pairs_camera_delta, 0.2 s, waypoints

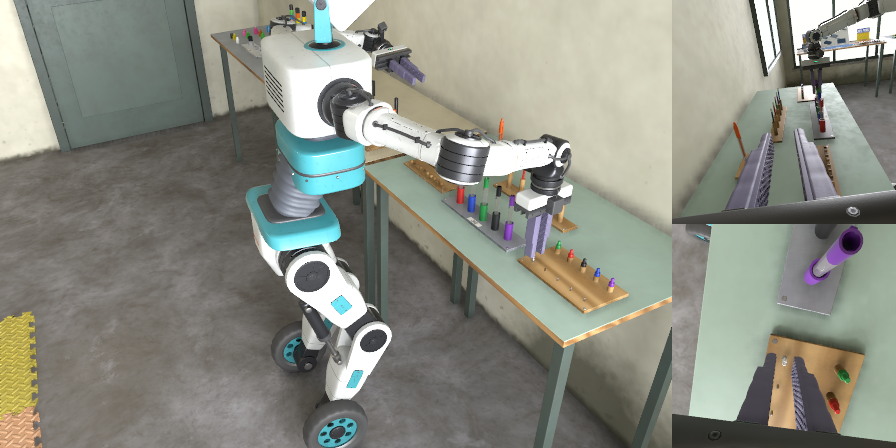R 472 60 1440, 4 84 54, 87 -29 39, 20. L 253 -454 1894, 52 63 -58, -85 31 -42, 26. Base. Camera 890, -4 -84 -54

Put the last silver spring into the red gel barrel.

R: position x=+0 y=+9 z=+7 rotation rx=+0.0 ry=+0.2 rz=-0.3 | L: position x=+0 y=+0 z=+0 | base forward=+0 left=+0 turn_left=+0.0
